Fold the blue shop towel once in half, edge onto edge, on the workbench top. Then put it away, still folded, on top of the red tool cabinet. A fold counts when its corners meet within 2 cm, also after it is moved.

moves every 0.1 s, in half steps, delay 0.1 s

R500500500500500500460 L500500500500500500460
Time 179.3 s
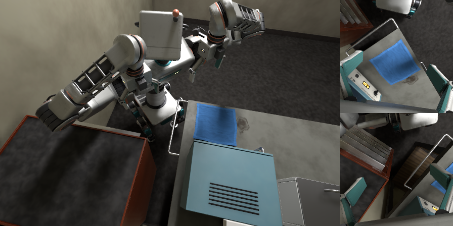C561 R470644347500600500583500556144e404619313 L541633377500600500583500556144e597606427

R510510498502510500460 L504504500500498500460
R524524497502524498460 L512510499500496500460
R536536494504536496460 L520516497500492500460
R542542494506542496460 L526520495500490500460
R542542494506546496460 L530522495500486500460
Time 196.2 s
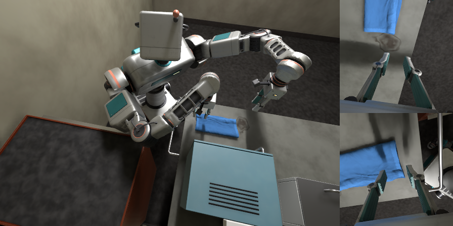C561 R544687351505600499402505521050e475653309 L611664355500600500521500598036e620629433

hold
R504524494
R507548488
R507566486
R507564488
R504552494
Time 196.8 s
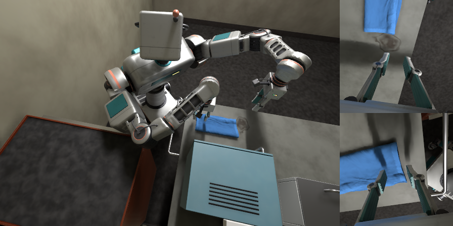C561 R545694350505600499402505521050e475657307 L611664355500600500521500598036e620629433

R500540498
R500522498
R500512498
hold
hold
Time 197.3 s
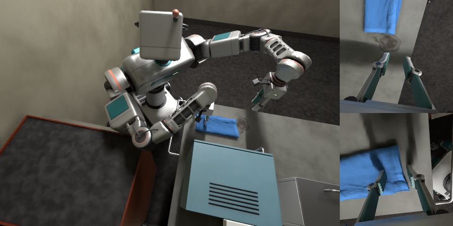C561 R545700349506600499402506521050e475663306 L611663355500600500521500598036e620629433

hold
R498508500500502502460
R498510500500502502460
R498510500500502504460
R496510500500500504490
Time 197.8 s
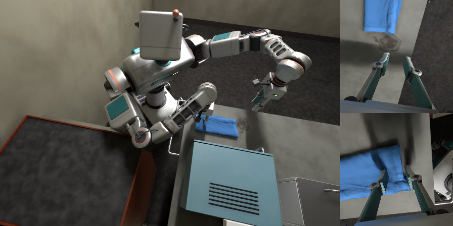C561 R546701349507600499403507521030e474663306 L611664355500600500521500598036e620629433

R496510500500500504495
R496510500500500504495
R498510500500500502493
hold
hold
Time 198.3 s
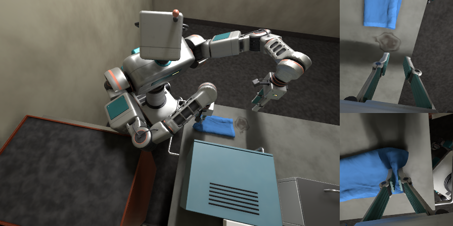C561 R545701349506600498403506522007e475663306 L611664355500600500521500598036e620629433

hold
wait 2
R498506500 L500496500
R498496500e496480506 L498484502e492480506
R498482502e487458513 L498470502498500500500e481460511
R498464502498500500500e481436521 L496454504498500498500e471442517
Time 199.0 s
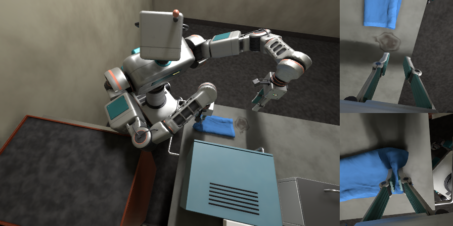C561 R545701349506600498403506522008e474662306 L611663355500600500521500598036e620628433

R498448504e477426527 L496444506498500498500e465432516
R498440502e475418529 L498442504498500498500e461426514
R500438500500500500500e477414531 L500438500e458424510
R500438500e479418529 L500440500e460428506
R500442502e481428527 L498444500e464436504
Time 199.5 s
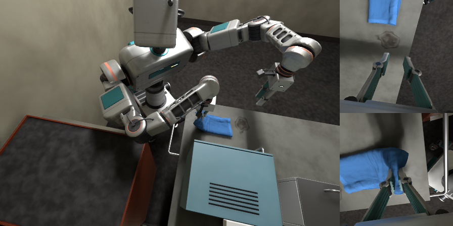C561 R545689349506600497403507522007e469646312 L611650356501600498521501598036e612613436

R500452500e483438525 L500454498e470444503
R500454498e483438525 L502454496e470444501
R500450498e483434525 L502452498e470442499
R500446500e485432525 L500448500e470442499
R500452500e487438521 L502454500500500500500e474446497
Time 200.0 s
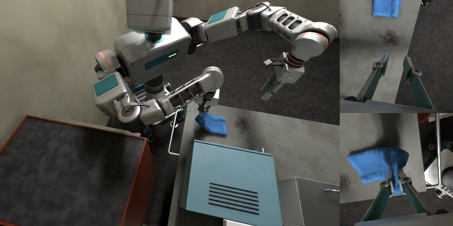C561 R545677349506600497403507522007e466630318 L610638356501600498521501598036e604599437

R502454498e489442520 L502456496e474448495
R500456498e491444518 L504458496e476450495
R500458500e493448516 L500458498500500500500e480454495
R500460500e493450514 L500462500e484456495
R502462500502500500500e495450514 L502462498e486458495
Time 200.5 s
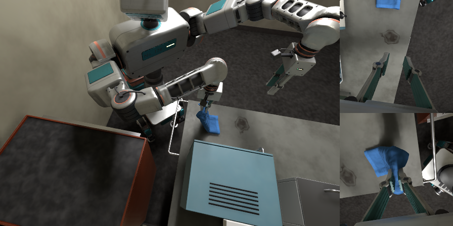C561 R545666349506600497403507522007e463617322 L611628355501600499521501598036e598588436

R502460498e495450512 L502464498502500500500e486458493
R500458500e496448510 L502458498e486454493
R500456500e496446510 L500456498e488450495
R500454500e498444508 L502454498e490450496
R500456498502500502500e498446508 L502458498e492452496
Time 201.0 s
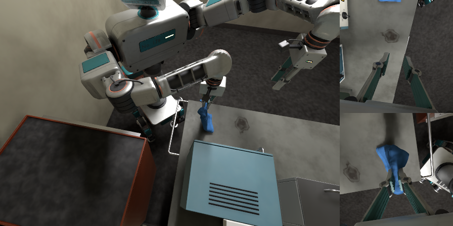C561 R545657349506600498403506522007e462605325 L611619355501600500521500598036e595578434

R500458498e500448506 L502460498e494454498
R500460498e500450504 L500460498500500502500e496454498
R500456500e498448502 L500458498e498454498
R500456500e498446502 L500456500e498452498
R500458500e498448500 L500460500e500454500
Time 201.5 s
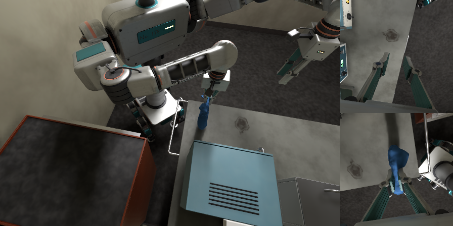C561 R545648349505600499402505522007e462594326 L611609355500600500521500598036e593567434

R500468500e498454498 L500468500e504458502
R500476500e498466498 L500478500e506468502
Re502480500 L502488500
hold
hold
